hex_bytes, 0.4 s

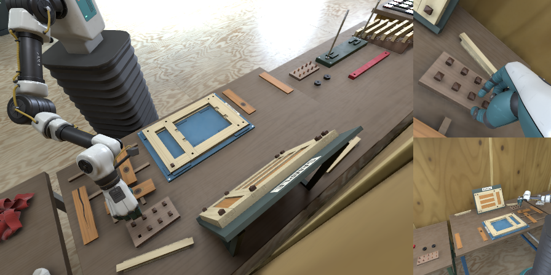R -273 669 228, 0 100 1, 57 0 -82, 9, tips 15 30 125, 15 64 125, 6 43 74, -10 40 66, -21 40 59. Base. Camera 1560, -5 79 61, 100 6 0

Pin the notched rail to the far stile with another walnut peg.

6AB8BB84980D8077E0E948008008008008008008008008008008008008047F4814800800800
